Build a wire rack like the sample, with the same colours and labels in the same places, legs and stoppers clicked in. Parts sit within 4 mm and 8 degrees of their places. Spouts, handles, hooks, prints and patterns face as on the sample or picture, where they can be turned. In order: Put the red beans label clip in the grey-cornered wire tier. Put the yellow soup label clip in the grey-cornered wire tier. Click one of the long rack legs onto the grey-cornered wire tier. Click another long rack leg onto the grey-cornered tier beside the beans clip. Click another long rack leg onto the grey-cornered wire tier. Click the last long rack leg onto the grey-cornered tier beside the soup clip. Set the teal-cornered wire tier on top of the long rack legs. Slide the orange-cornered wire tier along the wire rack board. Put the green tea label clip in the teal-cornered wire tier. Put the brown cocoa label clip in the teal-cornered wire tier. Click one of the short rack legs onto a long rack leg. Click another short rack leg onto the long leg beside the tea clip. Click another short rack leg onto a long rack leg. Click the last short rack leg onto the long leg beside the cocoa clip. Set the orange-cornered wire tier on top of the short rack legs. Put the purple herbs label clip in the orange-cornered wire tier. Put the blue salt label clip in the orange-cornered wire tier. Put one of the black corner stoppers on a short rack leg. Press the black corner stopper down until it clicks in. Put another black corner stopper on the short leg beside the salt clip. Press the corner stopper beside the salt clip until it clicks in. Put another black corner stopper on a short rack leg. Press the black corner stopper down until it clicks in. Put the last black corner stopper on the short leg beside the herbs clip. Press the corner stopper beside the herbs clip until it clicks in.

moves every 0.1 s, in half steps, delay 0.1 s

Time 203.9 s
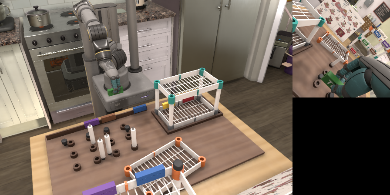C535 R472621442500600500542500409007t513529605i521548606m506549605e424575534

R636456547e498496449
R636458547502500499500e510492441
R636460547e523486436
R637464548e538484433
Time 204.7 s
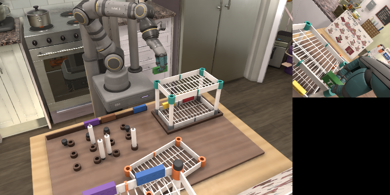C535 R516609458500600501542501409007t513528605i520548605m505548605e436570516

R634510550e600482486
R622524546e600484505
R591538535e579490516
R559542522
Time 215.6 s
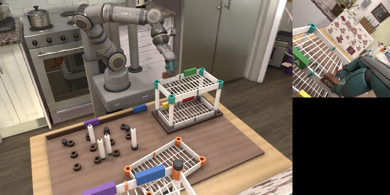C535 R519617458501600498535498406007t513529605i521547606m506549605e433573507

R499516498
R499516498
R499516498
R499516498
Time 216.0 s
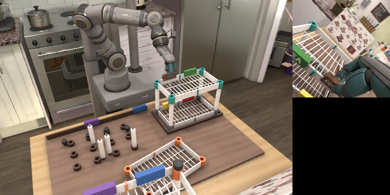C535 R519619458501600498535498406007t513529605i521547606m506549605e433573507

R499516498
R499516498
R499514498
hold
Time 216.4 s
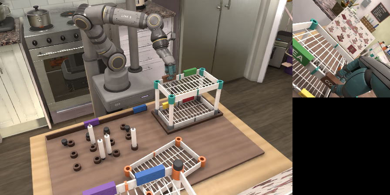C535 R519621458501600498535498406007t513529605i521547606m506549605e432573507

R501500497
hold
hold
hold
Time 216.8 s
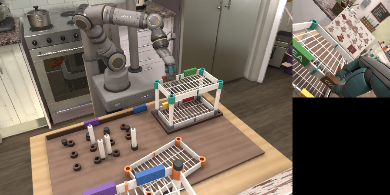C535 R519620458501600498535498406008t513528605i521548607m505549605e433573507

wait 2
R499500498t502511497i498493498m499496498
Rt501503500i499498500m500499500
R499498498t500499500i500501500m500501500
R500494500t500499500i500501500m500502500
R500482500t500498500i500503500m500502500
R499464498t500498500m500503500
R491448486t500494499i499508499m500506500
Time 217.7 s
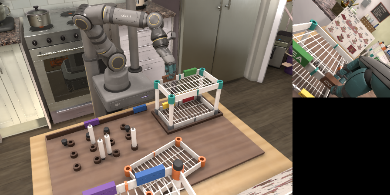C535 R519618459501600498535498406013t513525605i521550607m506552605e432573507

R482440471t500490499i499511499m500511500
R464450443501502502500t500489499i499513499m500512500
R449466419501504502500m500508500
R433490398501506502500t500496500
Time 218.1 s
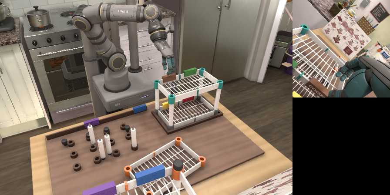C535 R515610452500600499534499406036t513515604i520563606m506564605e431574506

R427508388500508500500t500499500
R425524384500508500500
R425532384500510500500
R426538386501510502500
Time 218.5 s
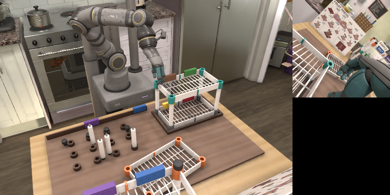C535 R505612436500600499530499405038t513514604i520564606m506565605e430576504

R427542388501510502500
R429548388500510500500
R429552391500508500500
R433558398500508500500
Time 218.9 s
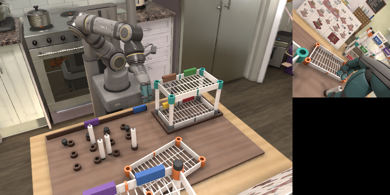C535 R494619417500600500525500403038t513514604i520565606m506565605e429579498

R440564408
R457564432e489534460
R472556456
R487538480
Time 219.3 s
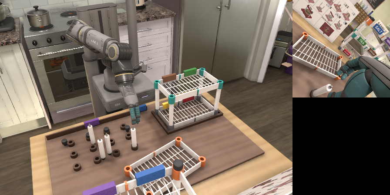C535 R485629403500600501523501403038t513514604i520565606m506565605e428584490

hold
hold
hold
hold
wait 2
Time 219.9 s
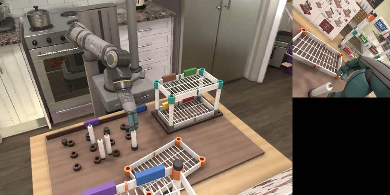C535 R484632402500600500523500403038t513514604i520565606m506565605e427586489

hold
R500498500
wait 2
R502512499t500505500i500494500m500495500
R503524498
R503540498t500505500i500494500m500495500
R502548499t500505500i500494500m500495500
R500548500t500504500i500494500m500495500
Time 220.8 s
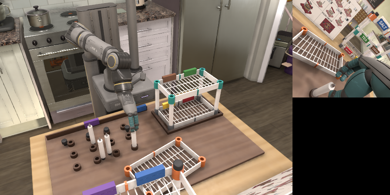C535 R484636402500600500523500403028t513519604i520558606m506559605e427586488

R500540500t500504500i500494500m500495500
R500526500t500504500i500493500m500495500
R500516500t500504500i500493500m500495500
Rt500504500i500493500m500494500
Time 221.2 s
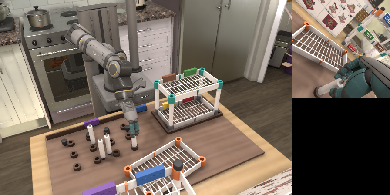C535 R484642402500600500523500403018t513523605i520552606m506554605e427587488

R499504498t500505500i500493500m500494500
Rt499500500i499498499m500494500
Rt500504499i499496498m500498499
Rt501511497i498494497m499497498
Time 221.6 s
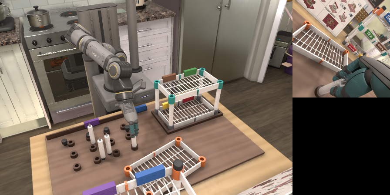C535 R484643402500600500523500403011t513524605i520546607m506548606e427587487

Rt502518495i499494497m499496497
Rt502519494i499494497m499495497
Ri498494497
R500490500t503517495i498494497
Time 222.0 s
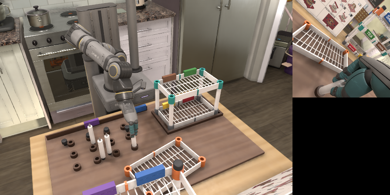C535 R484643402500600500523500403008t512525605i521544606m505548605e427587487

R500472500i498494497e497500502
R507446500e500496504
R515420502e510490505
R537408510500498500500e524484504
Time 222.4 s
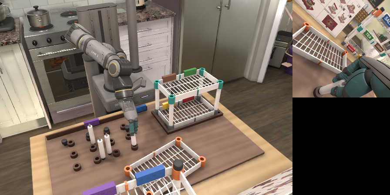C535 R484638402500600500522500403008t512525605i520543606m504548605e427587488

R566402518500494500500e537482498
R591408528500486500500e546484490
R609416533500480500500e551488484
R615426536500474500500e557494481
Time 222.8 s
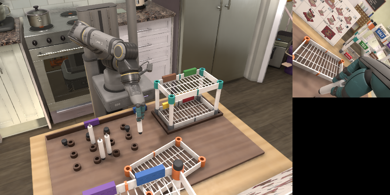C535 R495623405500600500526500404008t512525605i520543606m504548605e434584487

R620430540500470500500e559498477
R621434542500466500500
R620436545500462500500
R620440547500460500500
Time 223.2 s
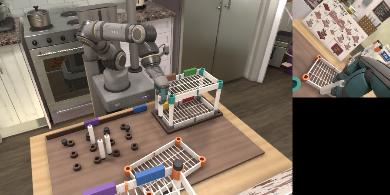C535 R511613411500600500540500408008t512525605i520543606m504548605e441584484

R619442550500460500500
R618442556500460500500
R616444564501460497500e587512488
R611448572501462497500e586512493
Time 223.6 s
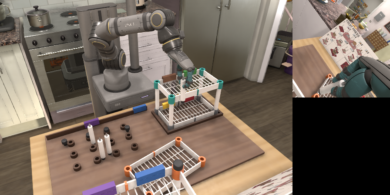C535 R533602420499600500561501421008t512525605i520543606m504548605e457585481

R609452578502464499500
R607462584500466500500
R608474588500470500500
R606494585499476498500
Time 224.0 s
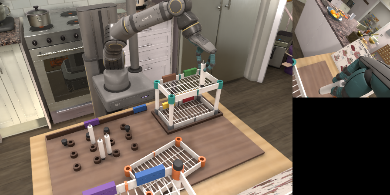C535 R549595431499600501575501433008t512525605i520543606m504548605e468586482

R600512579500484500500
R583530564
R557542542500496500500
R530540521
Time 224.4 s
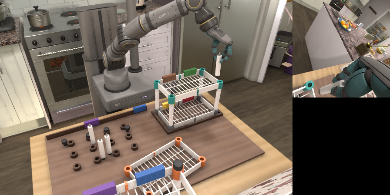C535 R565596445499600500582501442008t512525605i520543606m504548605e480587485

R511526507
hold
hold
hold
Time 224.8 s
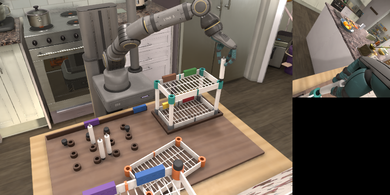C535 R569601448499600500582501443008t512525605i520543606m504548605e480587485

hold
hold
R496498498t504517494i498494497m501496498
hold
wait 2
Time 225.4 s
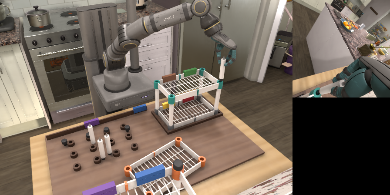C535 R569601448499600500582501443008t512525605i520544606m506548605e479587485

hold
R500500500501500502500
R503502501503500508500
R504506502502500511500
R502508503
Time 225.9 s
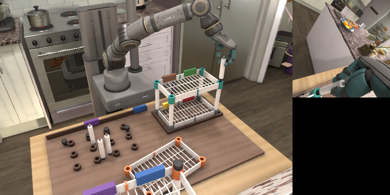C535 R569601448499600501582502443008t512525604i520544606m506548605e480588485

R499508503
R497508499
R499510498
R499512498e491504489
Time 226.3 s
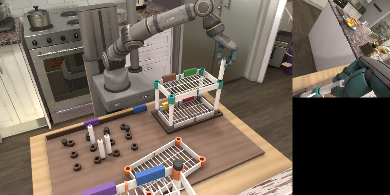C535 R569603448495600501582505443008t512525604i520544606m506548605e483589486

R499510498
R497506499
hold
hold
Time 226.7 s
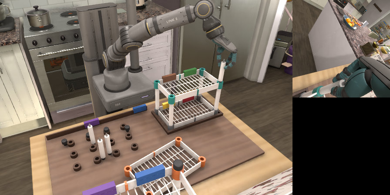C535 R569605448495600501582505443008t512525604i520544606m506548605e482589484

hold
Rt505520493i498493496m499494498
R497504499t506524491i497491495m499493497
R497508499
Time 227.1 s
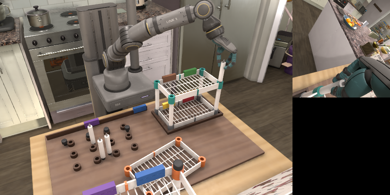C535 R569605448495600501582505443008t512525604i520544606m505548605e481589484

R497512499i497489495
R499512498t503521491i497487494m500492496
R500516500
R501518497
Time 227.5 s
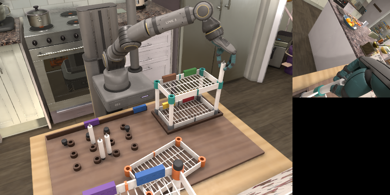C535 R569606448495600501582504443008t515527604i518547606m505548605e480589484

R499522498t501521492
R499526498
R499530498t500521492m499491496
R501500497500500500500
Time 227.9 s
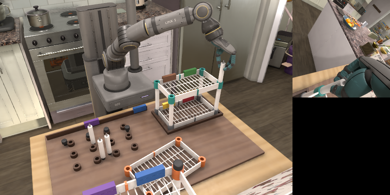C535 R569606448496600500582504443008t514527604i518547606m505548604e479589483

R501500497501500502500
hold
R500502496
hold
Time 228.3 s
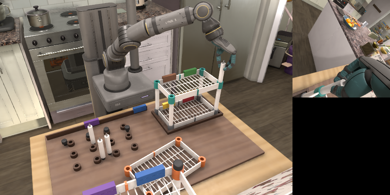C535 R569606448495600501582504443008t513527604i518546606m504548604e480589484

hold
R498502497501500502500t501517494i500490496m501493497
R498500497t500507498i500496499m500497499
Rt500499500i499500500m500501500
R499498498i499501500
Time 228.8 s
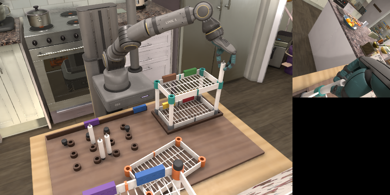C535 R569606448495600501582505443008t514526604i519546606m504548605e480589484

R499498498t500499500i499502500m500502500
R499494498t500498500i499502500m500503500
R499480498t500496500i500507500m500506500
R498462497t499489500i500514499m500511500
